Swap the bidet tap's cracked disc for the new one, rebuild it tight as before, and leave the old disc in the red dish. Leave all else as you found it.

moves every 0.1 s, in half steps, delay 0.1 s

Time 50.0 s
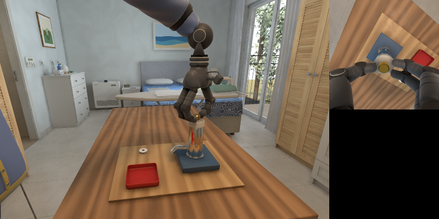C515 R525549392500600501416500446032t500472659i515527660m485527661e448447311

R497496505498602501500
R498498501500602500500
R497500500500602500500e526532491
R497500500498600501500
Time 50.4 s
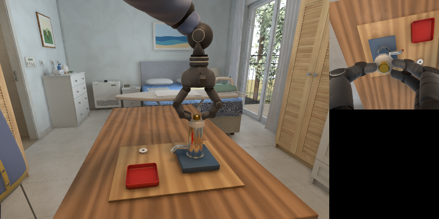C515 R525549392500600501402500519032t500472659i515527660m485527661e452453308

R498498504498600501500
R498498504500598500500
R497498503500596500500e517526499
R497498500500594500500e511516504
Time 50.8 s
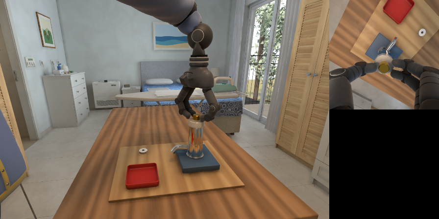C515 R526549393500600501441500581032t500472659i515527660m485527661e457459306

R497498503500594500500e506510508
R497496503500592500500e504506507
R497498503500592500500e504504507
R498498501500592500500e504504507
